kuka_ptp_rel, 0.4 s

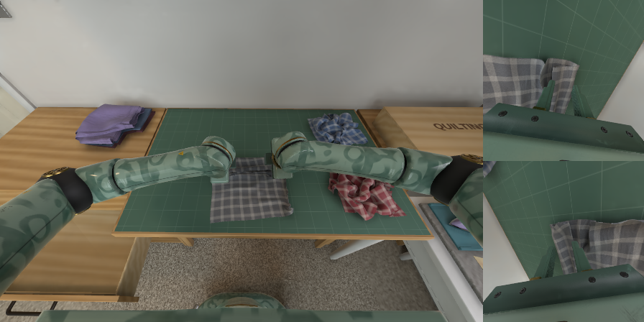R joints 73 33 -87 110 63 -95 17, 529 -108 852, 54 2 -84, -84 -4 -54, 33. L joints 65 23 -80 107 63 -110 26, 515 63 849, 53 2 -85, 84 4 53, 33. Torso joints 295. Base. Head 0 52. Camera 159 0 1324, 62 0 -78, 0 -100 0

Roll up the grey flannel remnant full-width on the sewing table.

R: PTP_REL {A1 4.79, A2 -2.92, A3 2.28, A4 -8.35, A5 17.86, A6 -2.92, A7 -7.00}
R: GRIP(39.7)
L: PTP_REL {A1 3.98, A2 -1.69, A3 4.10, A4 -7.21, A5 15.52, A6 -1.87, A7 -5.50}
L: GRIP(40.3)
